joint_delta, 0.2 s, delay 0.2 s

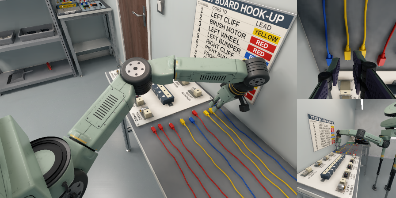R joints -21 110 99 69 89 101 62, 856 -53 57, 11 39 -91, -96 28 0, 22. Torso joints 585. Base. Camera 292 -301 593, 46 59 -66, 77 -64 -4

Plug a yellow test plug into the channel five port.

R516483535519529496454500 B500500500
